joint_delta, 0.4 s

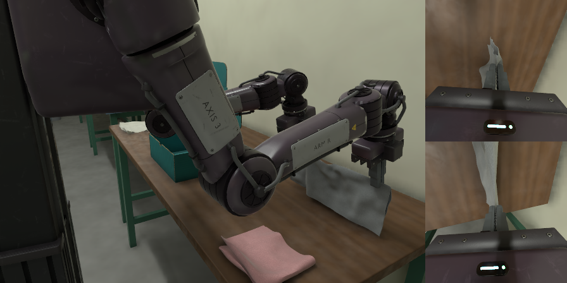R joints 24 -4 -10 82 -9 -90 101, 614 -114 140, 27 4 -96, 95 14 27, 2. L joints 19 2 -20 91 10 -94 -71, 576 125 140, 27 4 -96, 95 15 27, 2. Torso joints 824. Base. Camera 51 -548 446, 32 89 -33, 94 -34 0

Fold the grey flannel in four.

R436525480547507561509498 L447530468535511562525498 B500500500
